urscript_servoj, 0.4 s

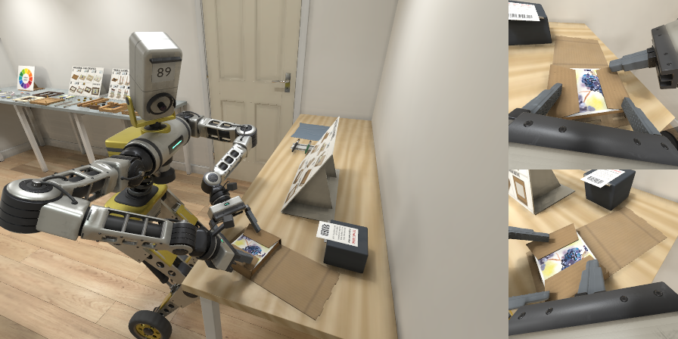R joints -2 108 -20 120 -58 15 -41, 443 -323 52, 63 43 -64, 65 -75 14, 0. L joints 88 -7 -104 100 -158 61 89, 406 -232 43, 63 -60 -50, -69 -72 0, 110. Torso joints 257. Base. Camera 553 -823 606, -16 87 -48, 98 18 0
servoj([-0.0304, 1.8806, -0.3426, 2.0971, -1.0167, 0.2546, -0.7129]) # right
rq_move(255) # right
servoj([1.5319, -0.1298, -1.8176, 1.7390, -2.7495, 1.0712, 1.5559]) # left
rq_move(1) # left
set_torso([0.257])
set_base([0.000, 0.000, 0.0000])

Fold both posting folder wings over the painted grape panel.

servoj([-0.0237, 1.8892, -0.3141, 2.0563, -0.9225, 0.3074, -0.6097]) # right
servoj([1.5273, -0.1317, -1.8226, 1.7303, -2.7360, 1.0638, 1.5517]) # left
rq_move(0) # left
set_base([0.000, 0.000, -0.0004])
